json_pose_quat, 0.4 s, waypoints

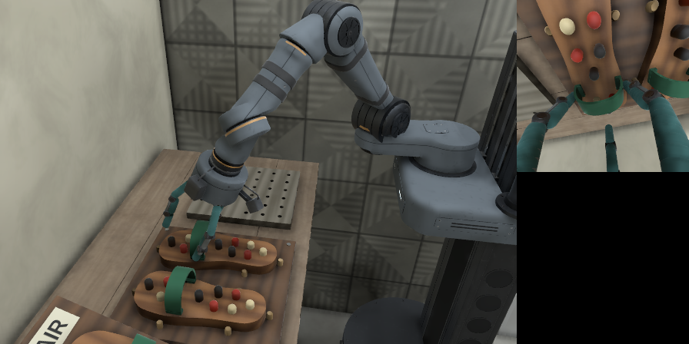R 602 274 53, 41 1 -91, -46 87 -20, 99. Camera 340 926 648, 15 -83 -54, -98 -17 0
{"arm": {"position": [0.602, 0.274, 0.053], "rotation": [0.204, -0.254, 0.944, -0.050], "gripper": 0.099}}

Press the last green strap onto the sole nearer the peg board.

{"arm": {"position": [0.603, 0.274, 0.054], "rotation": [0.205, -0.254, 0.944, -0.049], "gripper": 0.113}}
